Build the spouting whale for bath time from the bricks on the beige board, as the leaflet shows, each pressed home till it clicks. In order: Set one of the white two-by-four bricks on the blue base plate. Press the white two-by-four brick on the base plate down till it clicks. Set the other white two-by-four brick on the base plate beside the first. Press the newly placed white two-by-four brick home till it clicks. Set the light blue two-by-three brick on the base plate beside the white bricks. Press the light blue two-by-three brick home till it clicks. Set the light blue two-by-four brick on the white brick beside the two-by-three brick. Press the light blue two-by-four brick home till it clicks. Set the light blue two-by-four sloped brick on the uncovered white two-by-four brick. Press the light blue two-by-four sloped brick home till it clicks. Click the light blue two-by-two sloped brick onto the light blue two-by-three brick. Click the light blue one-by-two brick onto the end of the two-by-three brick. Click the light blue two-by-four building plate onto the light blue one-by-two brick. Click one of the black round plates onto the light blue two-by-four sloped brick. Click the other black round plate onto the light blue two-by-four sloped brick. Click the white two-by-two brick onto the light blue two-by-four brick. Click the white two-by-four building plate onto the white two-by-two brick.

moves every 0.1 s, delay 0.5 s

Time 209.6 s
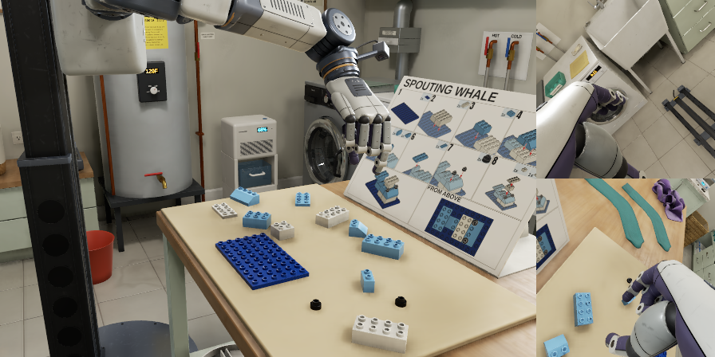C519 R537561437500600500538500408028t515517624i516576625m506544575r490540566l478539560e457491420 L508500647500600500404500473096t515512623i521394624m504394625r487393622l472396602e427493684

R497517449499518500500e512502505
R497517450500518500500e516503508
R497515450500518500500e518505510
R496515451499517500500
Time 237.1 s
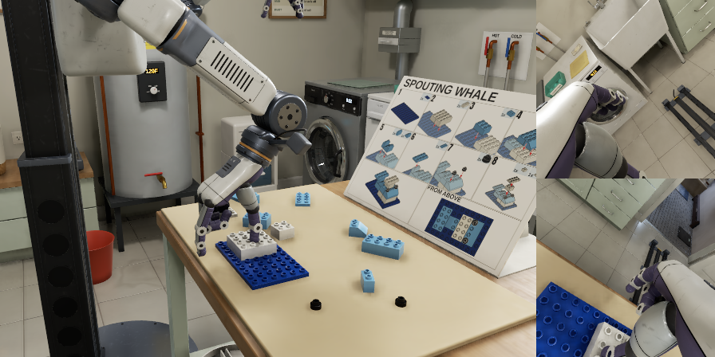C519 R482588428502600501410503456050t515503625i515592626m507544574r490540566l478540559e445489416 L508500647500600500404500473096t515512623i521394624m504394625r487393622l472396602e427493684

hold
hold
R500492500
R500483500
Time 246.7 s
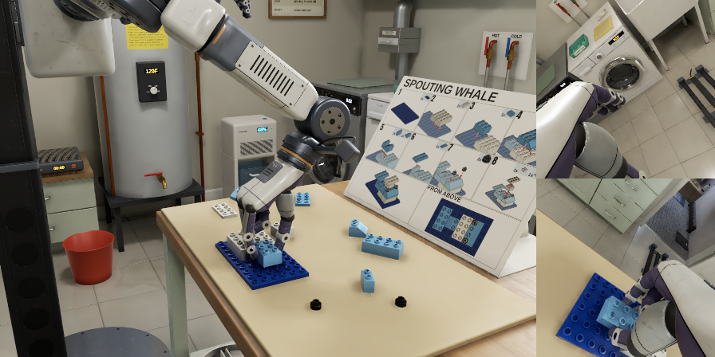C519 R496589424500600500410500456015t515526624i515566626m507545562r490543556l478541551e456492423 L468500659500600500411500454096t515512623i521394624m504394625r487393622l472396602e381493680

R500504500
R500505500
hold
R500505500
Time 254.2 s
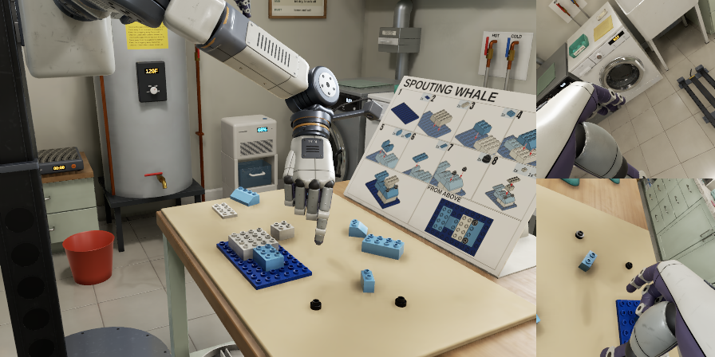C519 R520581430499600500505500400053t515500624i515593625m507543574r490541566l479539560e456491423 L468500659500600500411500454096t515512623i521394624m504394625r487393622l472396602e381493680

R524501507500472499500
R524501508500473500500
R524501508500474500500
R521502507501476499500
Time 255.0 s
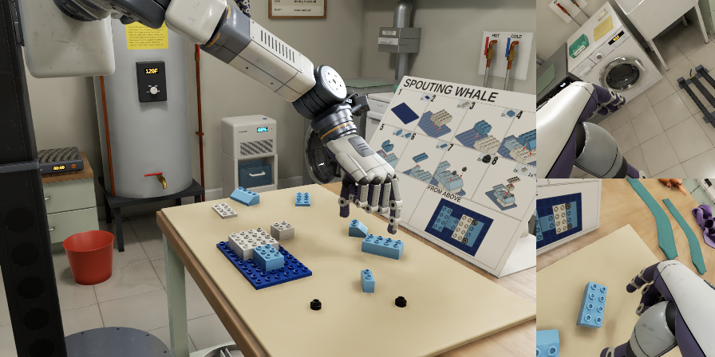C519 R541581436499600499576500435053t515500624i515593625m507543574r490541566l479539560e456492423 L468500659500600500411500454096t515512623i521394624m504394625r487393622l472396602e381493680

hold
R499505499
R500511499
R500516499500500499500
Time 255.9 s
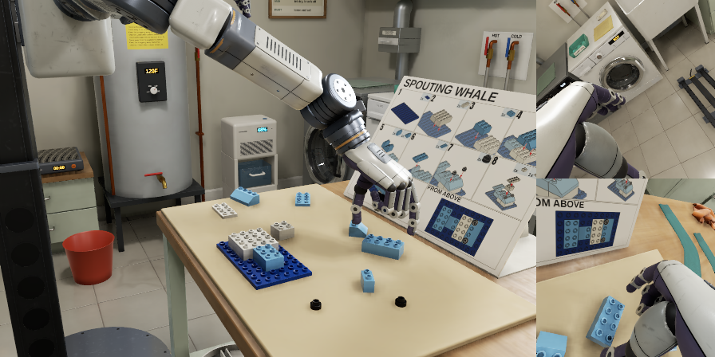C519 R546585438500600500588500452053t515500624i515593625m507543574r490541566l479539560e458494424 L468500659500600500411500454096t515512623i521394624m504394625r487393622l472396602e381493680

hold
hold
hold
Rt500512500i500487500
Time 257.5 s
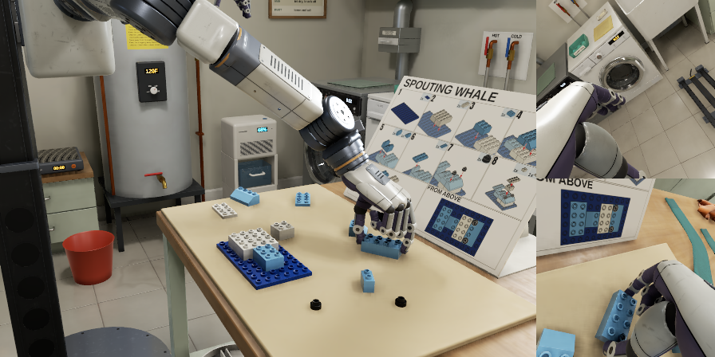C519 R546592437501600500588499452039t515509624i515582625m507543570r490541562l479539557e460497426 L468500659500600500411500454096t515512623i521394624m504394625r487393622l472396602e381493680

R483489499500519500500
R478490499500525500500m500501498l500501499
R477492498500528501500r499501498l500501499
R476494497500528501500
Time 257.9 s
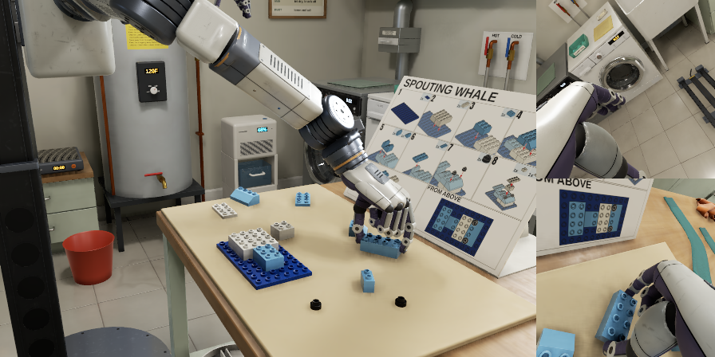C519 R545591437501600500586499448039t515509624i515581625m507543566r490540559l479540554e459496425 L468500659500600500411500454096t515512623i521394624m504394625r487393622l472396602e381493680

R476494498500528501500
R476495498500528501500m500501499r500501499l500501499
R476495499500529501500
R476496499500528501500
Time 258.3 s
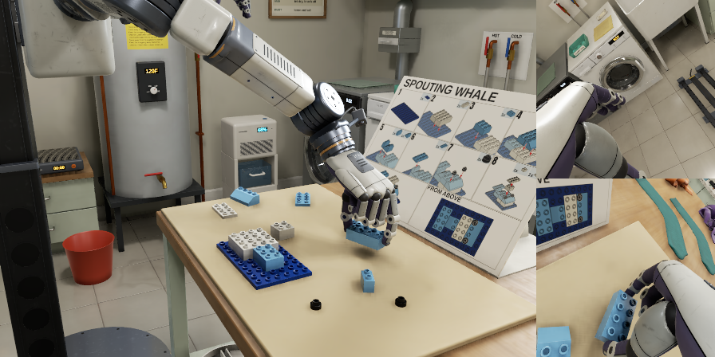C519 R537587437501600500564500423039t515509624i515581625m507544564r490542557l479540552e458494424 L468500659500600500411500454096t515512623i521394624m504394625r487393622l472396602e381493680

R476496498500528500500
R476496498500528500500
R476496498500528501500
R476497498501528501500
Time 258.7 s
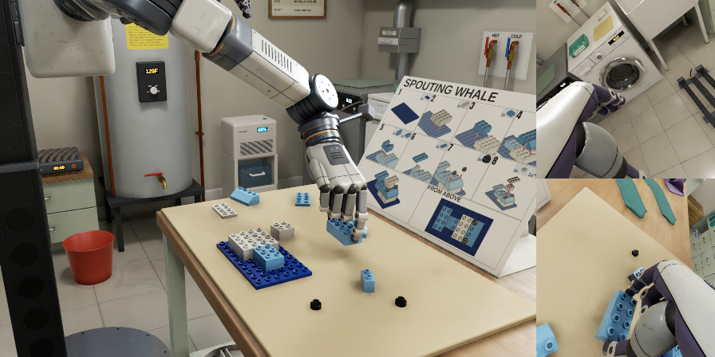C519 R526584436500600500527500404040t515509624i515581625m507545563r490543556l478542551e458494424 L468500659500600500411500454096t515512623i521394624m504394625r487393622l472396602e381493680

R476498497500528501500
R476498497500528501500
R477498498500528500500
R477498498500528500500
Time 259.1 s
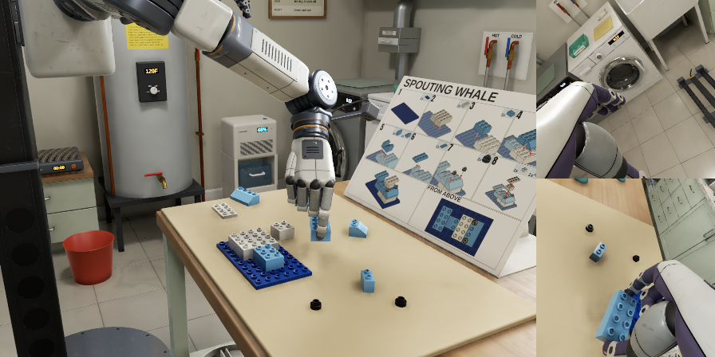C519 R515582435500600500481500402040t515509624i515581625m507545563r490543556l478542551e458493424 L468500659500600500411500454096t515512623i521394624m504394625r487393622l472396602e381493680

R477498498501528501500
R477500498501526501500
R478502498500525500500
R483504498500520500500
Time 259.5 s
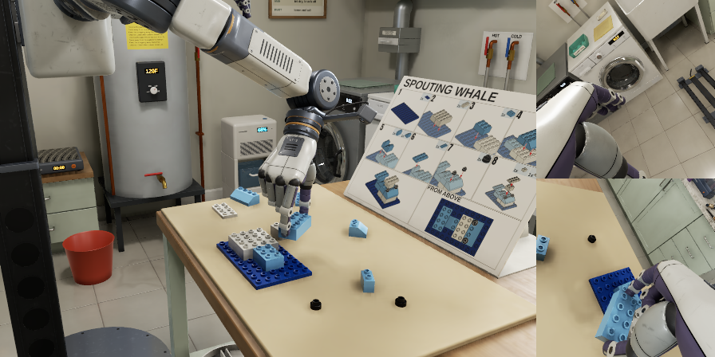C519 R506581434500600500446500416040t515509624i515581625m507545563r490543556l478542551e457492423 L468500659500600500411500454096t515512623i521394624m504394625r487393622l472396602e381493680

R489507498500514500500
R494507500500507501500
hold
hold
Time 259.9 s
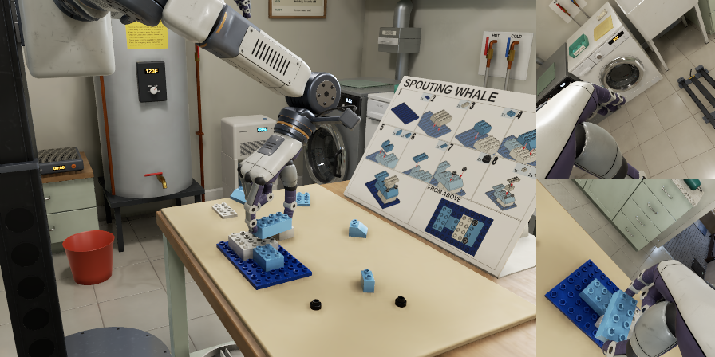C519 R495582434500600500416500446040t515509624i515581625m507545563r490543556l478542551e454490422 L468500659500600500411500454096t515512623i521394624m504394625r487393622l472396602e381493680

hold
hold
R499502499
R499503499
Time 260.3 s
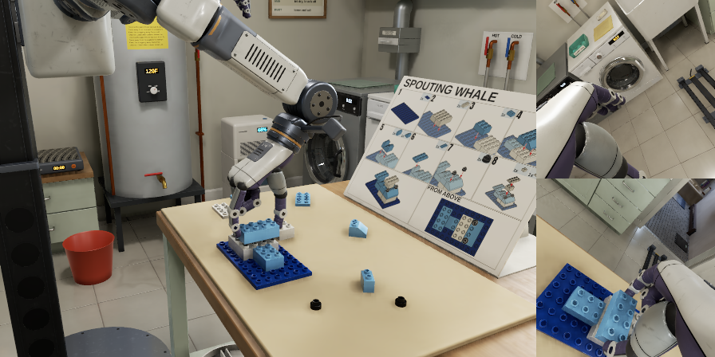C519 R493584433500600500411500454040t515509624i515581625m507545563r490543556l478542551e454490422 L468500659500600500411500454096t515512623i521394624m504394625r487393622l472396602e381493680

R499504499
R500504500
R500504500
R500504500
R500505500
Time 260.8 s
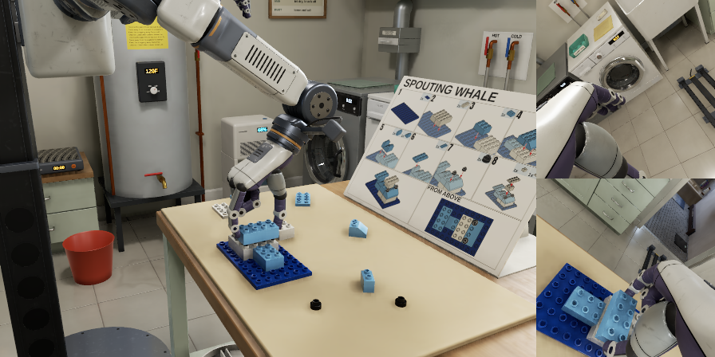C519 R492584433499600500411500454040t515509624i515581625m507545563r490543556l478542551e454490422 L468500659500600500411500454096t515512623i521394624m504394625r487393622l472396602e381493680

R500506500
hold
R500505500501500500500
hold
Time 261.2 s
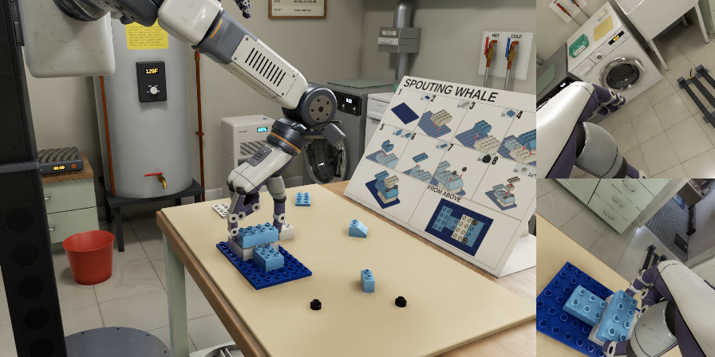C519 R492585433500600500411500454040t515509624i515581625m507545563r490543556l478542551e455490422 L467500659500600500411500454096t515512623i521394624m504394625r487393622l472396602e381493680

hold
R500503500t500515499i501486499
R500500500t500505500i500495500
R500496500t500499500i500501500
R500491500t500497500i500503500
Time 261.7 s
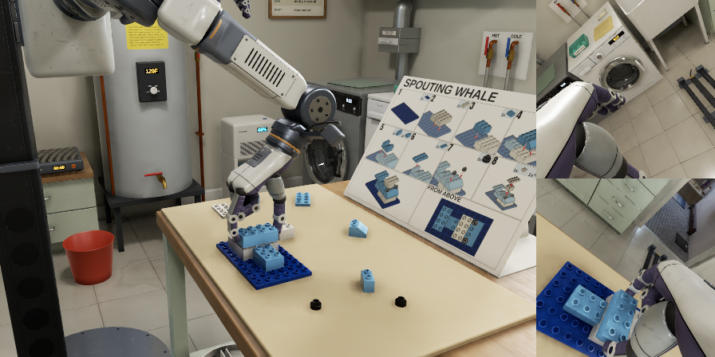C519 R492586433500600501411500454040t515508624i515581625m507545563r490543556l478542551e454490422 L467500659500600500411500454096t515512623i521394624m504394625r487393622l472396602e381493680

R499487499t500495500i500505500
R496487498t500492500i500511500m500499505r500499504l500499504
R490491494t500496500i500508500m500498507l500499503
R484495491m500498507r500498506l501498506
R481499489m500500506r500499503l501499503
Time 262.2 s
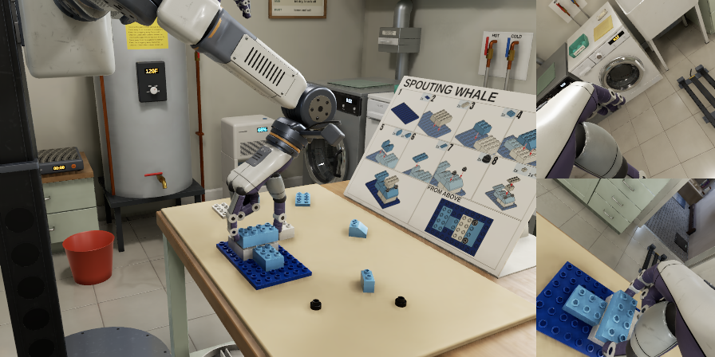C519 R492585433500600501411500454042t515507624i515583625m507545563r490543556l478542551e454489422 L468500659500600500411500454096t515512623i521394624m504394625r487393622l472396602e381493680

R481501489m500500504l500500503
R487503493m500501503r500500502l500500502
R493505497
R497509499r500500502
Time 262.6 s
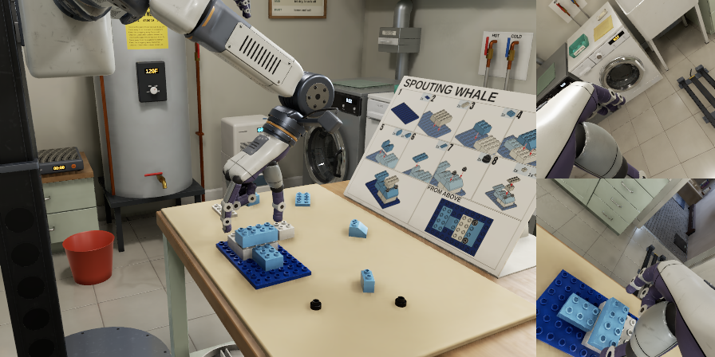C519 R489580432500600501411500454053t515500624i515593625m507543568r490542559l478541554e450485420 L468500659500600500411500454096t515512623i521394624m504394625r487393622l472396602e381493680

R500512500r500500502l501500501
R501514500r500500502
R500518500
R501521500t501501500
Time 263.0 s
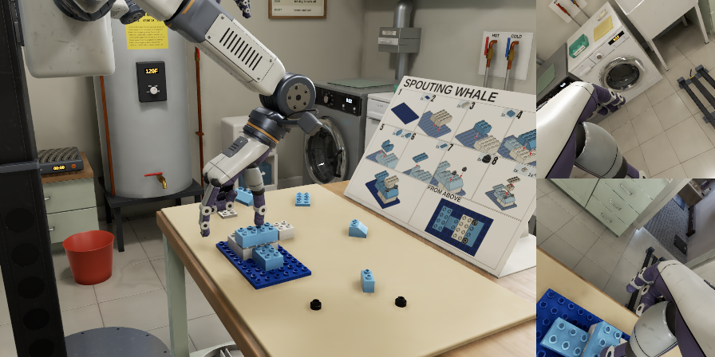C519 R482581428500600501411500454052t515501624i515593625m507544574r490541563l478540558e447481419 L467500659500600500411500454096t515512623i521394624m504394625r487393622l472396602e381493680

R502523501
R503523501t502503501
R504521501t502504501
R504516501
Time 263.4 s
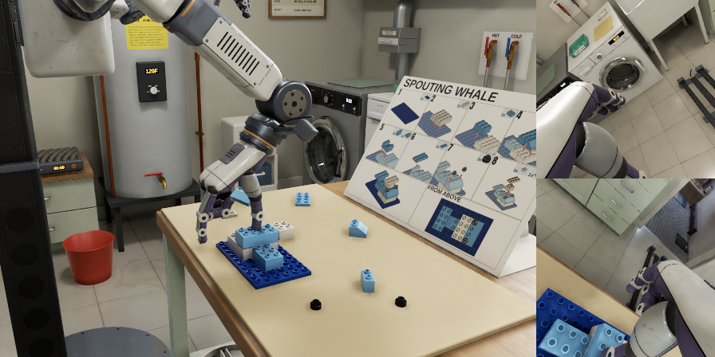C519 R482583428502600501411503454054t514500624i515593625m507544574r490541565l479539559e448482419 L467500660500600500411500454096t515512623i521394624m504394625r487393622l472396602e381493680

R504510501
R504505501t502504501
R503500501t502504501
R502496500t502503501
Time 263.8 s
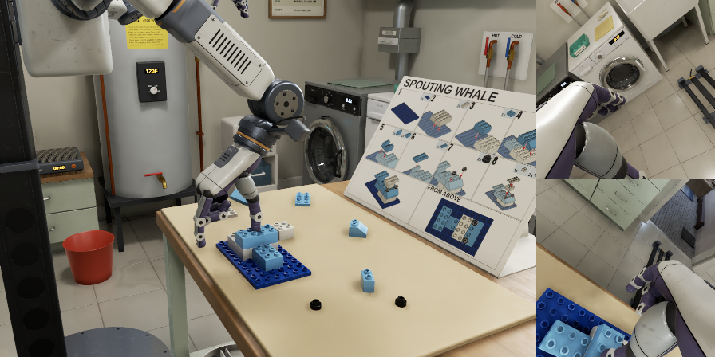C519 R482584428506600502411507454054t514499624i515593625m507544574r490541565l479539559e447481419 L466500660501600500411500454096t515512623i521394624m504394625r487393622l472396602e381493680

R501493500
R500492500
R499494500t500499500
Rt499497499
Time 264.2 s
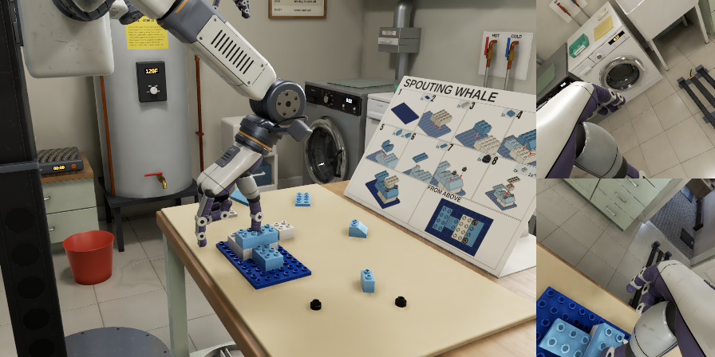C519 R482583428503600502411504454051t515502624i515593625m507544574r490541565l479539559e447481419 L468500659500600500411500454096t515512623i521394624m504394625r487393622l472396602e381493680

R500499500
hold
hold
R500496506500495500500
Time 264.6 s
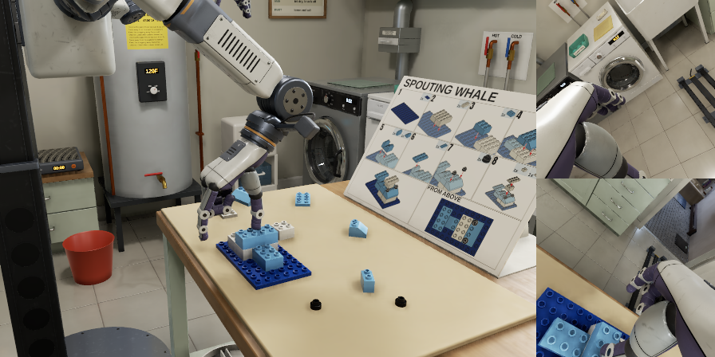C519 R482581428500600501411500454049t516504625i515593625m507544574r490541565l479539559e447481419 L468500659500600500411500454096t515512623i521394624m504394625r487393622l472396602e381493680

R501492514500490500500
R501493525499482500500
R500496534499476500500
R500499538500473500500
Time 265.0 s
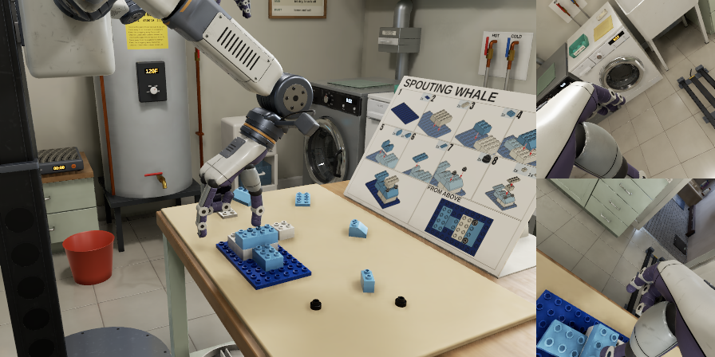C519 R482580428500600501411500454052t515501624i515593625m507544574r490541565l479539559e447481419 L468500659500600500411500454096t515512623i521394624m504394625r487393622l472396602e381493680

R501500539500472500500
R501501538500472500500
R501502539500471500500
R501502539500472500500
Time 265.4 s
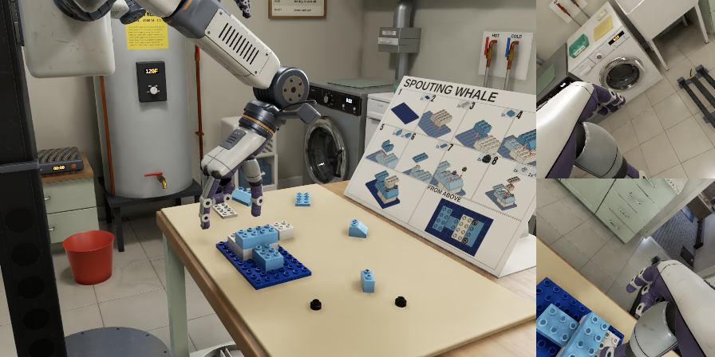C519 R483578435500600500422500437052t515501624i515593625m507544574r490541565l479539559e448482419 L468500659500600500411500454096t515512623i521394624m504394625r487393622l472396602e381493680

R501502539500473500500
R500503539500472500500
R501503538500472500500
R501504538500472500500
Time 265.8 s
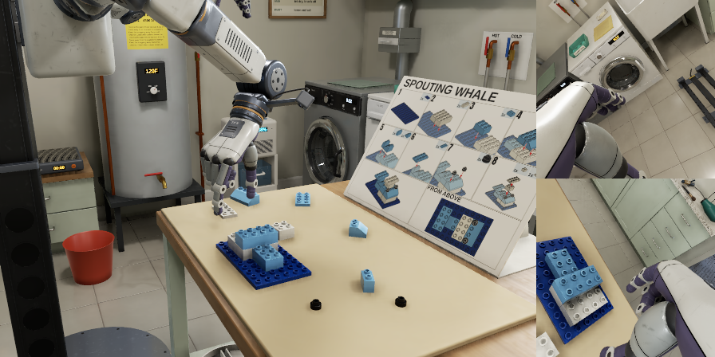C519 R483578454500600500459500409052t515501624i515593625m507544574r490541565l479539559e453488422 L468500659500600500411500454096t515512623i521394624m504394625r487393622l472396602e381493680

R501504539500472500500e518521517
R500504539500472500500e517519517
R501503539500472500500
R500505537500473500500
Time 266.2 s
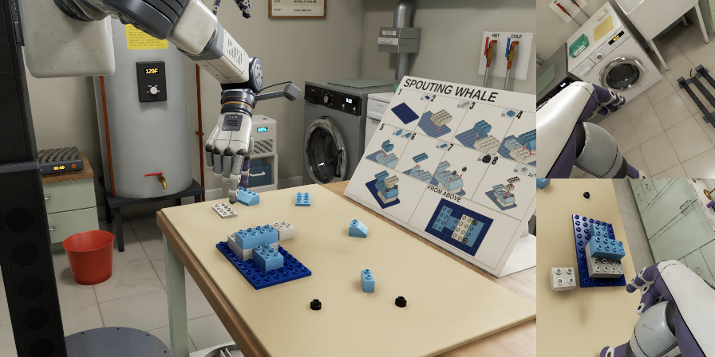C519 R484579469500600500494500400052t515501624i515593625m507544574r490541565l479539559e460499426 L468500659500600500411500454096t515512623i521394624m504394625r487393622l472396602e381493680

R500505533501475500500
R500505525501481500500
R500505517500487500500
R500504509
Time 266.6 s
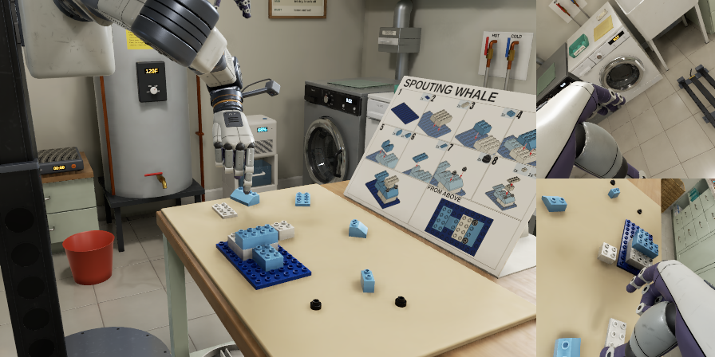C519 R485580485500600499536499407052t515501624i515593625m507544574r490541565l479539559e467508434 L468500659500600500411500454096t515512623i521394624m504394625r487393622l472396602e381493680

hold
hold
hold
R500505499501500499500
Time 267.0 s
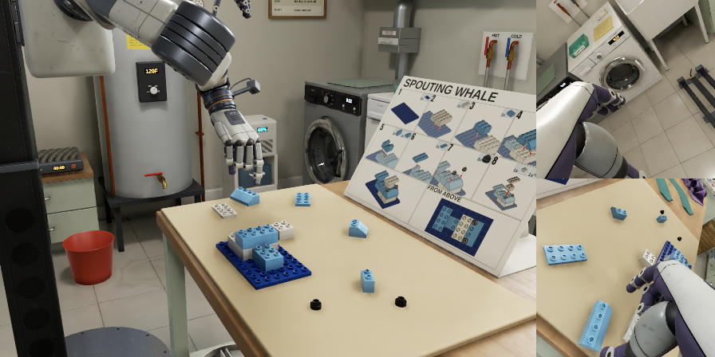C519 R485582498499600499564500423052t515501624i515593625m507544574r490541565l479539559e471513439 L468500659500600500411500454096t515512623i521394624m504394625r487393622l472396602e381493680

R501511498
R501516498
R501517498501499500500
R501515499
